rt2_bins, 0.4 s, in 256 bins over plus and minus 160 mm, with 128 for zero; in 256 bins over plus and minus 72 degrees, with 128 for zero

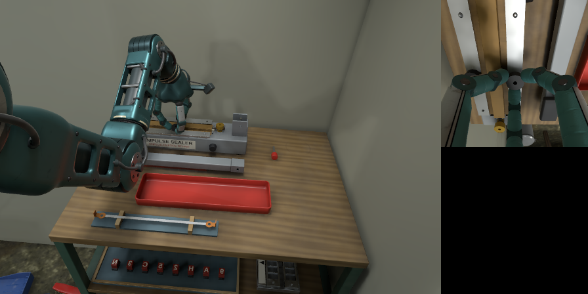R 605 -102 85, 0 0 -100, -83 56 0, 20, tips 0 -18 152, 16 9 152, -16 9 153. Base. Camera -88 -205 574, 78 -3 -63, 0 -100 4

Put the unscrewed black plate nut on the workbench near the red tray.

0 128 127 138 128 128 128 247 128 128 128 128 128 128 128 128 128 128 128 128
